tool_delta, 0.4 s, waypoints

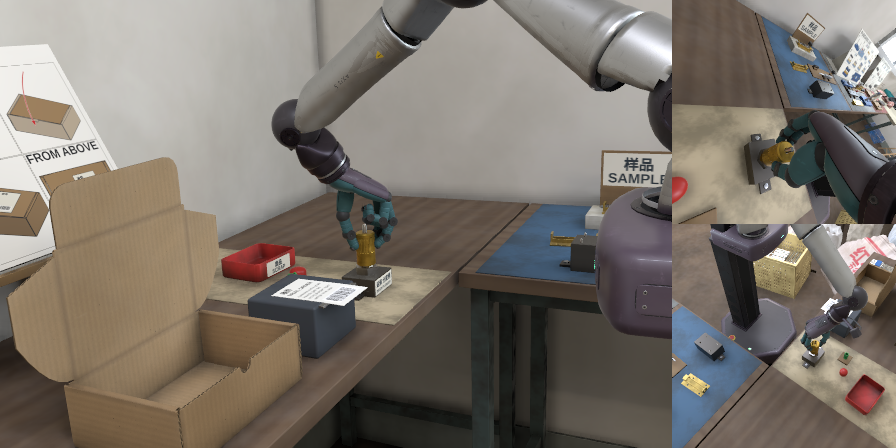R 30 345 1202, 0 100 -1, 92 0 39, 24, tips 15 26 124, 24 66 125, 6 65 125, -10 40 60, -21 41 54. Base. Camera 431, -1 25 97, 100 6 0

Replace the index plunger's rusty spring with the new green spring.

R501500498499500381486t502527491i498485495m499486494r500501497l500501497 B499500500
